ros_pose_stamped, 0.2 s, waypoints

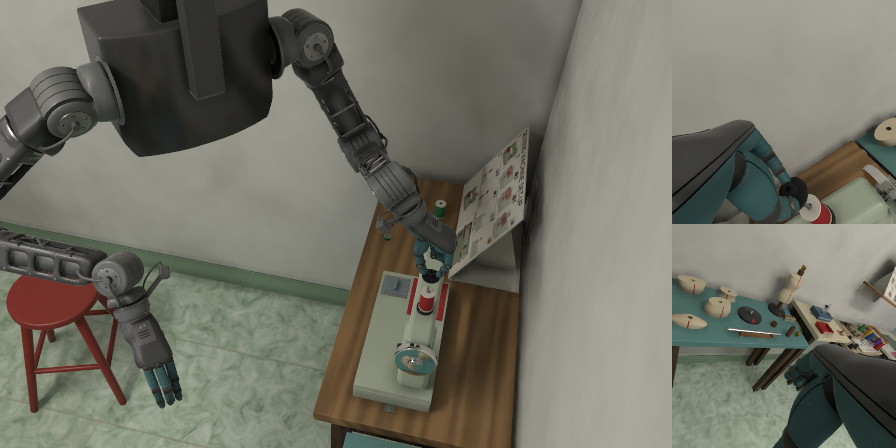R 373 -258 269, 0 0 -100, 100 -1 0, 96, tips 15 -12 123, 21 106 124, 4 106 125, -13 107 122. L 478 302 349, 2 -1 -100, -71 -70 -1, 9, tips 15 -30 125, 16 -62 126, 7 -45 63, -10 -43 56. Base. Camera 1165 -375 1355, -62 39 -68, 52 85 2
right_pose: {position: {x: 0.3731, y: -0.2582, z: 0.2692}, orientation: {x: -0.709, y: -0.705, z: 0.000, w: 0.001}}
right_gripper: {position: 0.0960}
right_thumb: {thumb_x: 0.0150, thumb_y: -0.0120, thumb_z: 0.1231}
right_index: {index_x: 0.0211, index_y: 0.1057, index_z: 0.1242}
right_middle: {middle_x: 0.0040, middle_y: 0.1063, middle_z: 0.1253}
right_ring: {ring_x: -0.0125, ring_y: 0.1067, ring_z: 0.1216}
left_pose: {position: {x: 0.4777, y: 0.3023, z: 0.3488}, orientation: {x: 0.923, y: -0.385, z: 0.012, w: 0.002}}
left_gripper: {position: 0.0087}
left_thumb: {thumb_x: 0.0146, thumb_y: -0.0298, thumb_z: 0.1247}
left_index: {index_x: 0.0157, index_y: -0.0618, index_z: 0.1262}
left_middle: {middle_x: 0.0066, middle_y: -0.0453, middle_z: 0.0626}
left_ring: {ring_x: -0.0104, ring_y: -0.0429, ring_z: 0.0562}
base: {forward: 0.0000, left: 0.0000, turn_left: 0.000}

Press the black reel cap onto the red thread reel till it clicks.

right_pose: {position: {x: 0.3732, y: -0.2581, z: 0.2692}, orientation: {x: -0.709, y: -0.705, z: 0.000, w: 0.001}}
left_pose: {position: {x: 0.4771, y: 0.3029, z: 0.3454}, orientation: {x: 0.923, y: -0.385, z: 0.018, w: 0.004}}
left_gripper: {position: 0.0000}
left_thumb: {thumb_x: 0.0163, thumb_y: -0.0388, thumb_z: 0.1226}
left_index: {index_x: 0.0169, index_y: -0.0528, index_z: 0.1238}
left_middle: {middle_x: 0.0066, middle_y: -0.0453, middle_z: 0.0636}
left_ring: {ring_x: -0.0103, ring_y: -0.0421, ring_z: 0.0568}
